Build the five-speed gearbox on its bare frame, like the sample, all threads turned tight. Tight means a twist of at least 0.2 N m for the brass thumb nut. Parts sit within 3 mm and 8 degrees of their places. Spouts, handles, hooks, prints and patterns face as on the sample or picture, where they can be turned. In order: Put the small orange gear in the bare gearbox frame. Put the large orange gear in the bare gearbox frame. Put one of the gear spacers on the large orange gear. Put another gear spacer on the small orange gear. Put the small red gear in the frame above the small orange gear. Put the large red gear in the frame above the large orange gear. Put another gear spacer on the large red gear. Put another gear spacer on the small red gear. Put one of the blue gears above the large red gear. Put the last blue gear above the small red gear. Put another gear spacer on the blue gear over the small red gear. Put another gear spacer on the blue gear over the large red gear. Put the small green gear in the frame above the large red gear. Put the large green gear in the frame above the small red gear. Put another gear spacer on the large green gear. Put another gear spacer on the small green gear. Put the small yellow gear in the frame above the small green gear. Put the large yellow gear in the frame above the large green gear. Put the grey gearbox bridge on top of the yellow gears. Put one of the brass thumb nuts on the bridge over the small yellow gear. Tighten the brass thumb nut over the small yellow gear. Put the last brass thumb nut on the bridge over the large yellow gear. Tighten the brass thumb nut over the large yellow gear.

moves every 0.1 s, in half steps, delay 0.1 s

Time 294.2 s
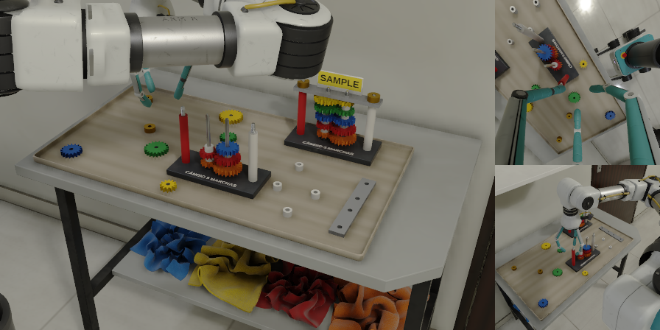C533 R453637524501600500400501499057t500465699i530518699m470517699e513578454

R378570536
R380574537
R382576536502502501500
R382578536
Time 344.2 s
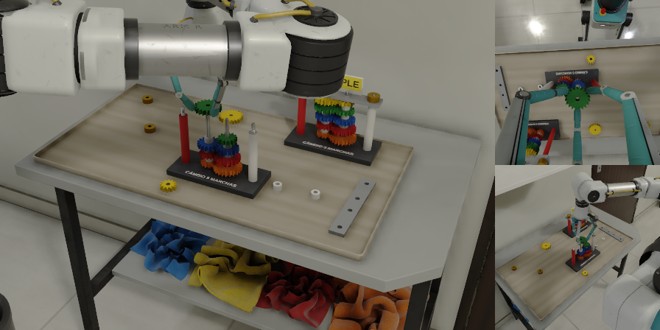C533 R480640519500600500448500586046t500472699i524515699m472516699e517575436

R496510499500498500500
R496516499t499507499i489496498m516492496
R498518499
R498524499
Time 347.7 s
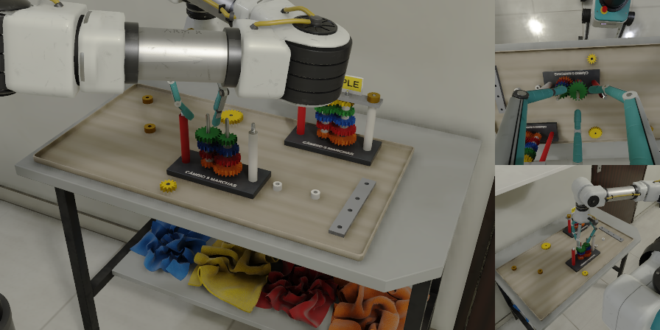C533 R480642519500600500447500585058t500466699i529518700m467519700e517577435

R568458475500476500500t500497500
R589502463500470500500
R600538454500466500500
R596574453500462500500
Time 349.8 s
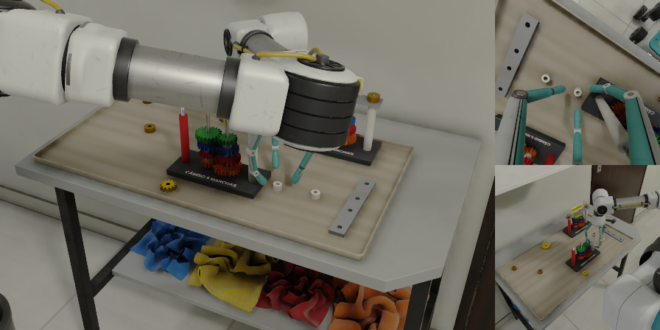C533 R515672507500600500410500543053t500468700i528517700m471516700e517583416

R498530499t500502499i497498499m503498499
R498522499t500506499i491495498m508495498
R498512499t500504500i497498500m504498500
Rt500503501i498498501
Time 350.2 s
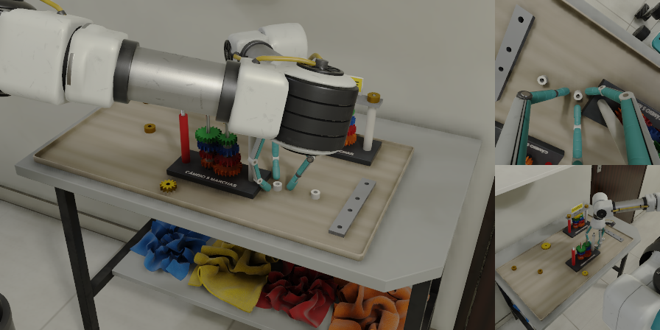C533 R515677507500600500410500543032t500476699i519511698m481511698e516585416

Ri500500501
Rt500505499i493496498m507496498
Rt500503499i498499499m502498499
Rt500501500i501501500m498501500
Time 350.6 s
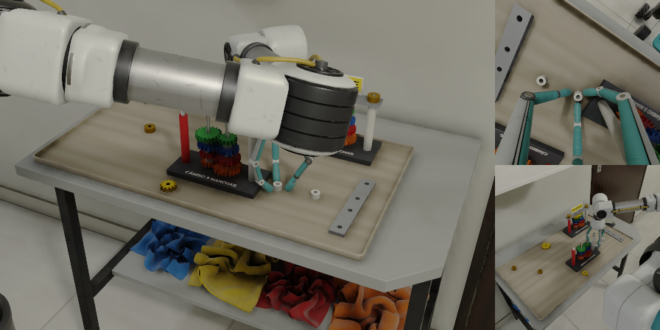C533 R515678507500600500410500543023t500481699i515509698m485508698e516585416

Rt500503501i499499502m501499502
Ri498499501m502499501
Rt500505500i497498500m504498500
Rt500505500i495498500m505497500
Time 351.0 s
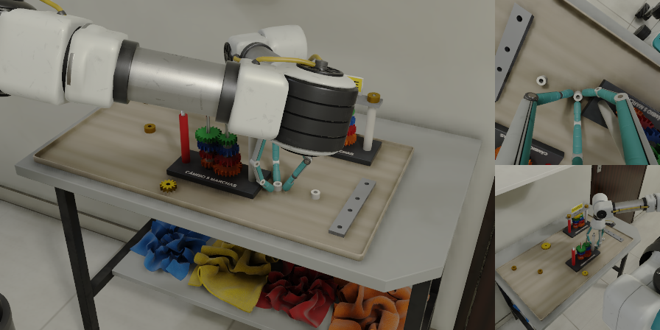C533 R515678507500600500410500543020t500484700i515508699m486508700e516585416

Rt500505500i496498500
Rt500501500i501500500m504498500
Rt500504498i496497498m504498498
Rt500508497i490493496m509495496
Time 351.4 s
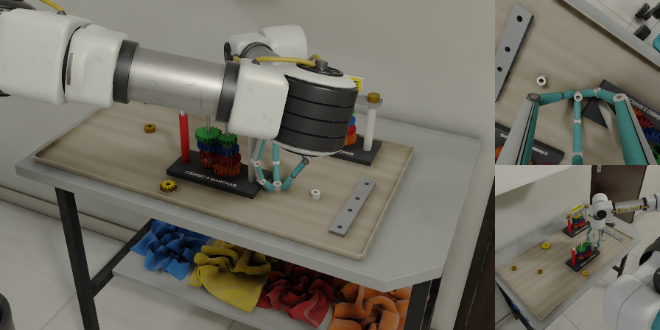C533 R515677507500600500410500543016t500487700i514508700m489507700e516585416

Rt500510496i486492495m511493495
Rt500507497i489494496m509495496
R498490499t500507498
R498480499i489493496
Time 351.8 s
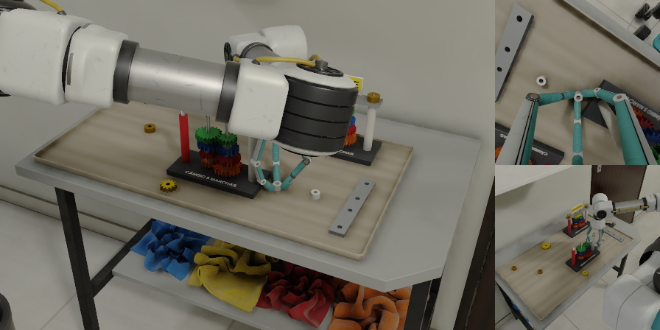C533 R515678507500600500410500543013t500488699i512508699m489506699e516585416

R497456497500498500500
R498428495500492500500t500508498m510495497
R495398490500488500500m510494496
R491378490500484500500t500508497e505456480
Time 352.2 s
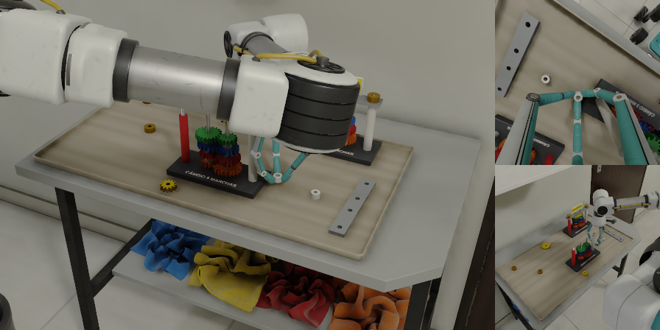C533 R515670506500600500409500541013t500488699i512508699m489506699e516584415

R482368492498480499500i488492495m511494496e505456487
R472364501498480499500e505456504
R456370512497480501500t500508497
R438380525499480502500t500509497i487492495
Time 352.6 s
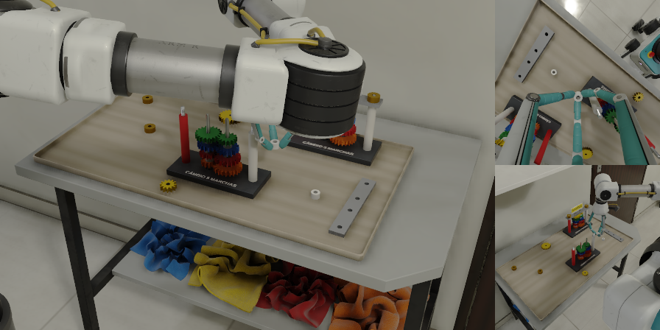C533 R512649505500600500405500531013t500488699i512508699m489506699e517577413

R420396536499478502500m512494495
R402416545500478500500
R390444551498480499500m512493495
R381472552498480499500i486491494
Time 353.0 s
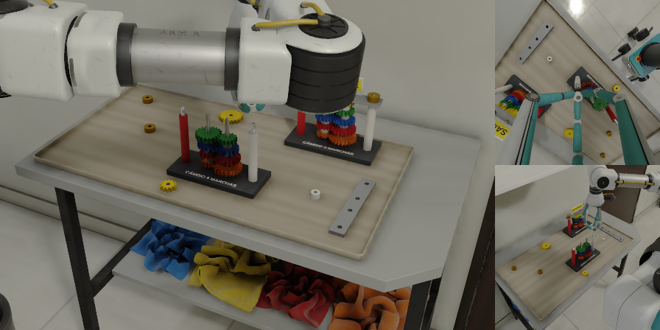C533 R499633511500600500402500519013t500488699i512508699m490506699e518572421

R389502547500482500500t500510497m513493495e495504576
R410528535500484500500
R438538521500488500500
R465538509499492502500
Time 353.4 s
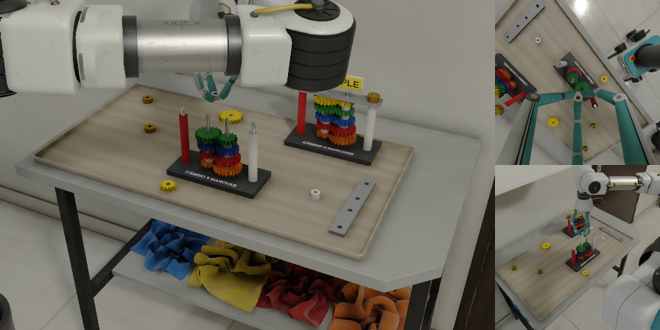C533 R483634519501600500400501510013t500488699i512508699m490506699e517572434

R484530503502494501500
R494520500
hold
R496504499500500500500
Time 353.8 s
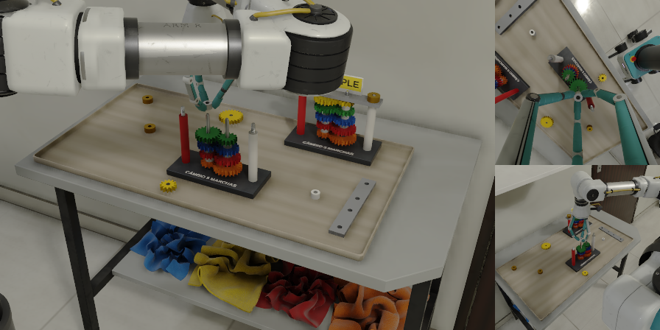C533 R480639520500600500400500506013t500488699i512508699m490506699e517575436

hold
hold
hold
R498504499
R496510499
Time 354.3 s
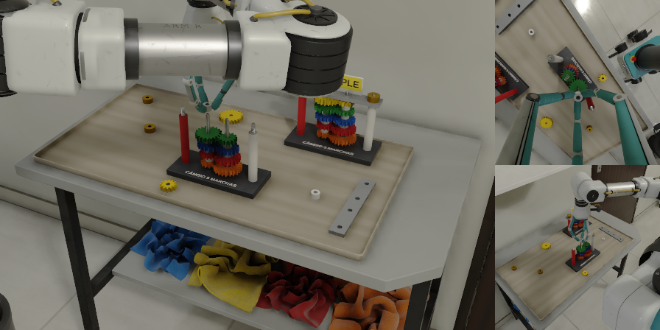C533 R480639520500600500400500506013t500488699i512508699m490506699e517575436

R496516499
R496520499
R498524499
R498530499
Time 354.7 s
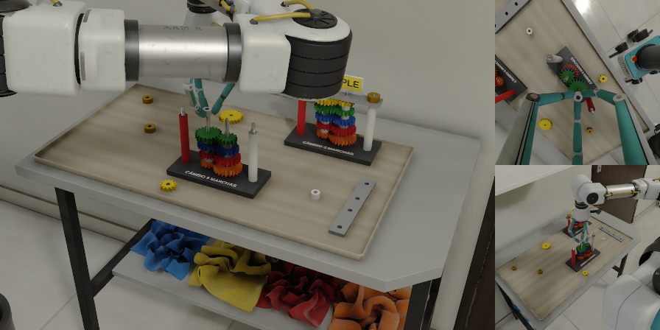C533 R480642520500600500400500506013t500488699i512508699m490506699e517577436

R498540499
R498546499
R498540499
R496530499
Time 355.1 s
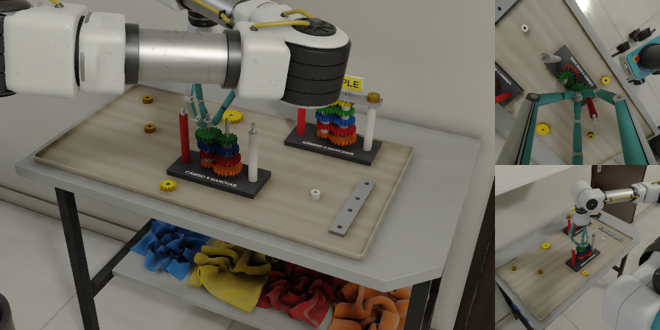C533 R480649520500600500400500506013t500488699i512508699m490506699e517579436

hold
hold
hold
hold
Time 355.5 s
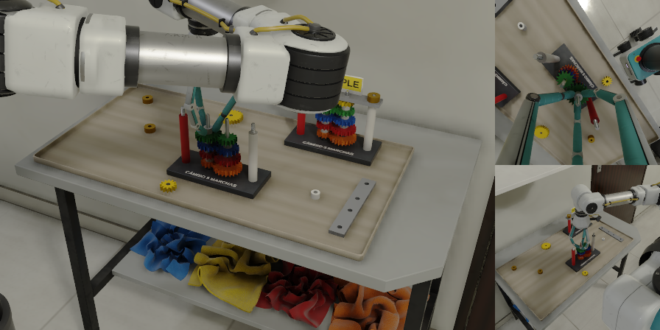C533 R480652520500600500400500506013t500488699i512507699m490506699e516581436

Rt500507498i489493496m510495496
R498496499t500502499i496497499m503498499
R498484499t500499500i501500500m499500500
R498466499t500499500i501501500m499501500
R498434499t500499500i502501500m499501500
R500408500t500498500i502501500m498501500e504456499
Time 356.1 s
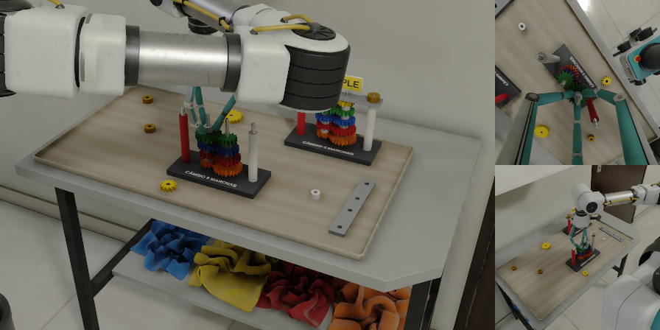C533 R480650520500600500400500506016t500486699i514508699m488507699e517581436

R512396496t500495500i504502500m495503500
R529402491t500495500
R562426479t500496500i502501500
R591454468m498501500
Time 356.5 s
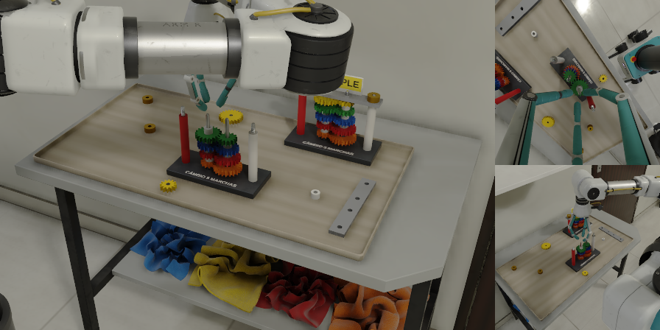C533 R482636519500600500400500506025t500482699i517510700m484509699e517573435

R614492458
R622520453
R621548450
R617566449
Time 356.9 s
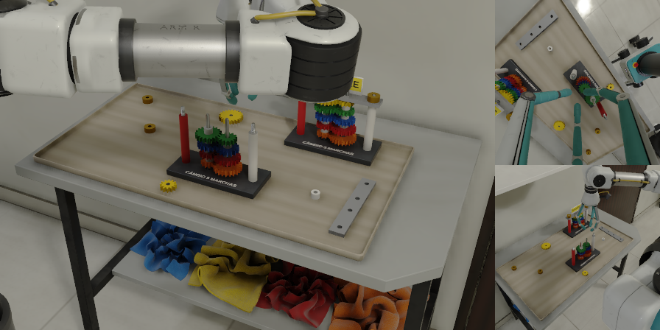C533 R498632513500600500400500506028t500480699i518511700m482510699e518572424

R607582452t500499500
R600592454e495516447
R592604460e495518460
R582608463e495518471
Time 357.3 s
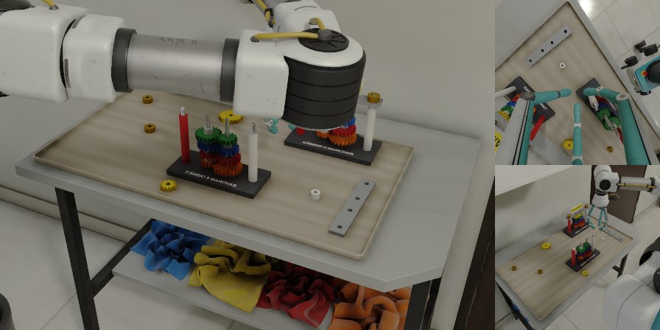C533 R517645506499600500400499506029t500479699i518511700m482510699e517575414

R569606471
R554598478
R536576487
R522554491
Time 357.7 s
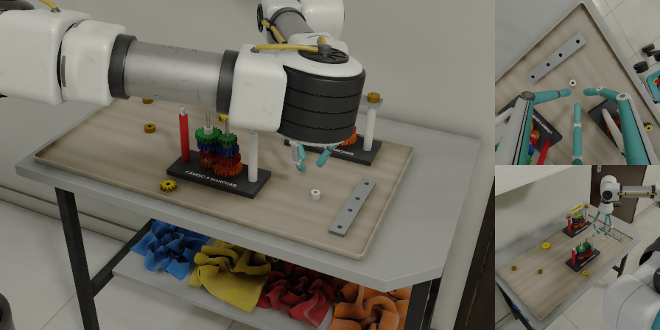C533 R530662501499600500400499506029t500479699i518511700m482510699e517578410

R510532495
R504518499
hold
hold
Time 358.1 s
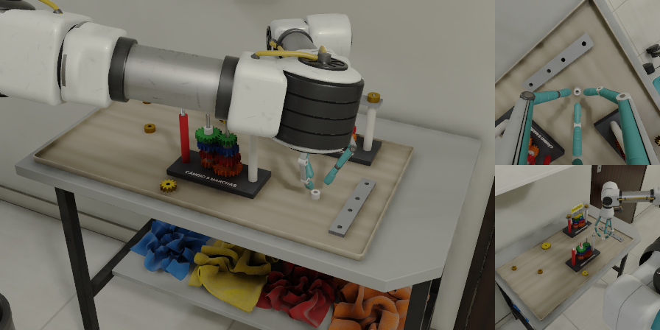C533 R533670499500600500400500506029t500479699i518511700m482510699e516580410

hold
hold
R498506499
R498514499
R498526499
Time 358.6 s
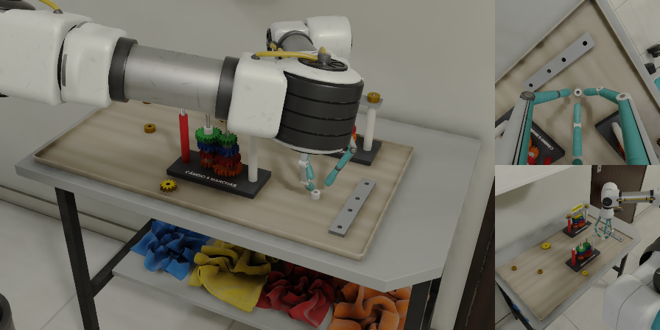C533 R533671500500600500400500506029t500479699i518511700m482510699e516581410

R498534499
R498530499
R498524499
hold
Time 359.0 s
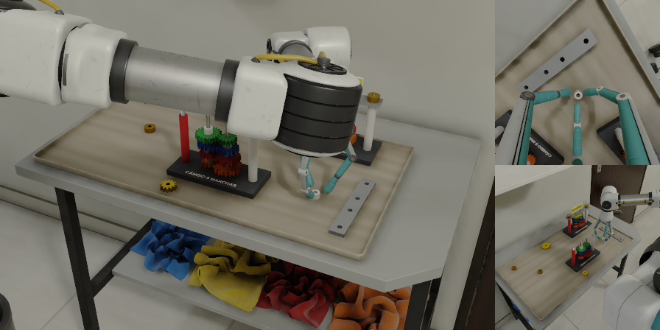C533 R533676500500600500400500506029t500479699i518511700m482510699e516582411

hold
hold
hold
Rt500504500i496497500m504498500
hold
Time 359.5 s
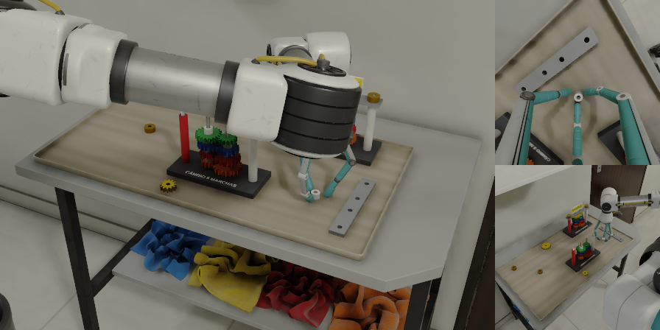C533 R533678500500600500400500506029t500479699i518511699m482510699e516583412

Rt500504500i496497500m504498500
Rt500504500i496498500m504498500
Rt500504500i496498500m504498500
Rt500504500i496498500m504498500
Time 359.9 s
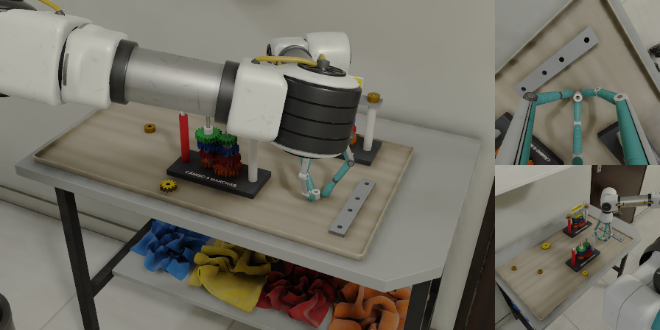C533 R533678500500600500400500506018t500484699i513508699m487508699e516583412

Rt500499500i499500500m501500500
Rt500503499i494497498m506497498
Rt500508497i489494495m511494495
Rt500511496i486492494m514492494
R496490499
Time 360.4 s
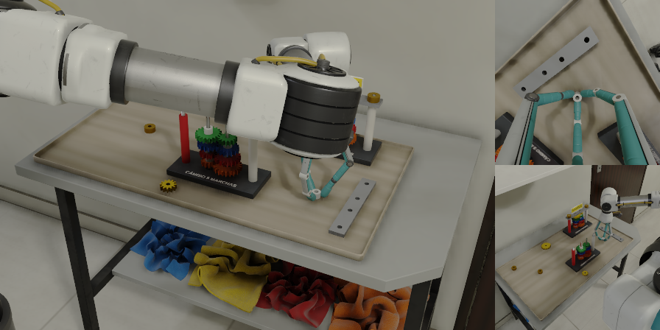C533 R533678500500600500400500506013t500487699i511506699m489507699e516583412

R496478499t500509497
R494456500
R489428502
R474402508
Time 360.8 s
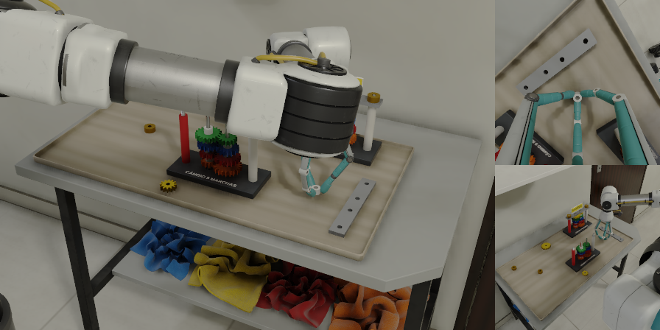C533 R533674500500600500400500506013t500487698i511506699m489506699e516582411

R458386513
R443380519
R433378524e505470516
R425382527e506468521
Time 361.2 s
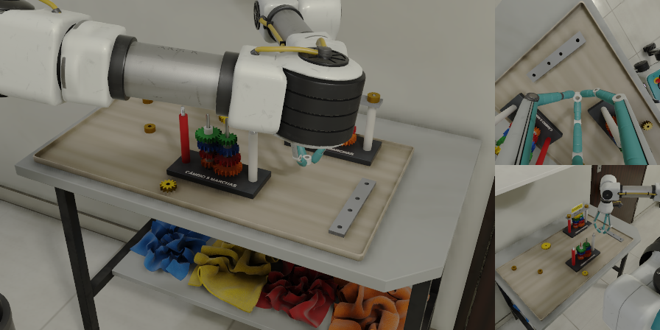C533 R527656502500600500400500506013t500487698i511506699m489506699e517578410

R418388529
R407400532
R397410535
R388432538
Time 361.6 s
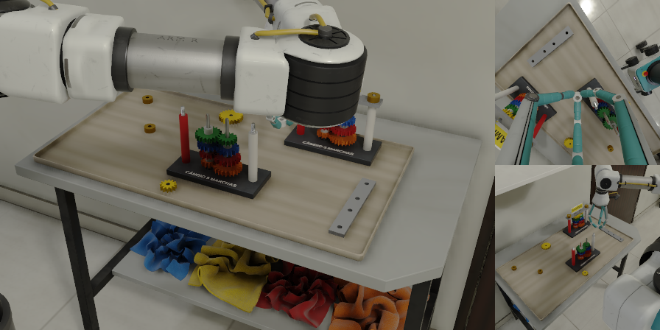C533 R513639507501600500400501507013t500487698i511506699m489506699e518573414

R381458538
R389490534
R409518526e499508546
R437534519
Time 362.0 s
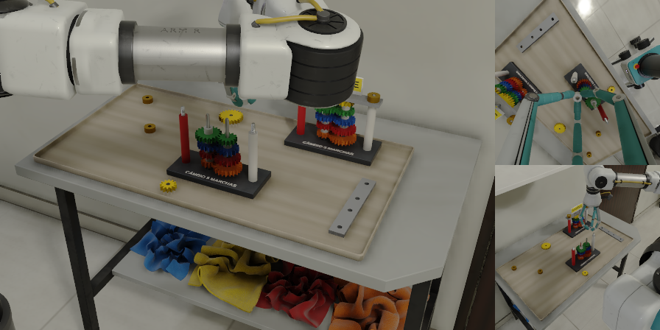C533 R495633513501600500400501506013t500487698i511506699m489506699e518572424

R463534509
R480528504
R492518499
R496510499
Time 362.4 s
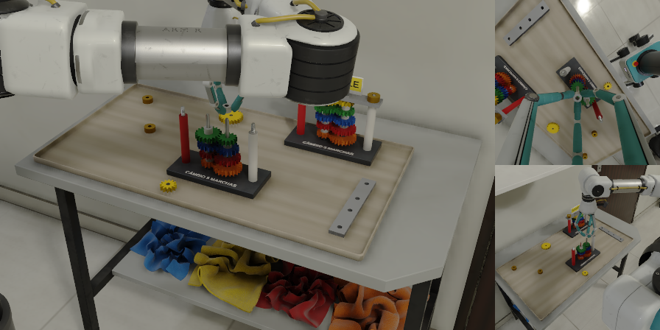C533 R489638515500600500400500506013t500487698i511506699m489506699e518574428

hold
hold
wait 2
R498504499
R499510497i486494495m514493495
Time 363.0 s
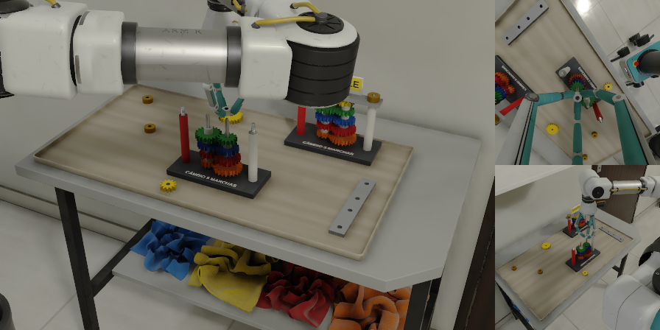C533 R489639515500600500400500506013t500487698i511506699m489506699e518575428

R499516497
R499520497
R498524499
R498532499
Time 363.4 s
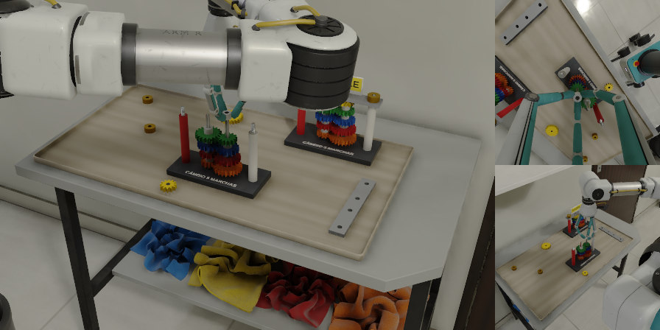C533 R489642515500600500400500506013t500487698i511507699m489507699e518576428

R498540499
R496546499
R498538499
R496528499
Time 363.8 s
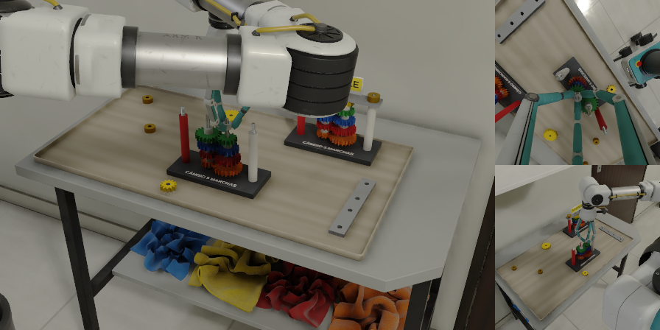C533 R489648515500600500400500506013t500487698i511507699m489507699e518578427

R498514499
R496506499
hold
hold
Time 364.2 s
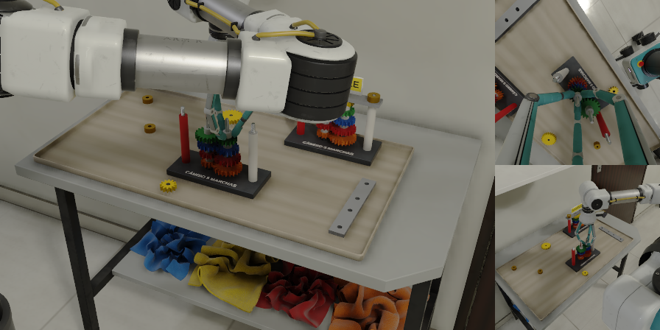C533 R489652515500600500400500506013t500487698i511507699m489507699e517580427

hold
Rt500504499i493496498m507497498
R498496499t500501500i500500501m500500501
R498484499t500499500i501500500m499500500
R498468499t500498500i501501500m499501500
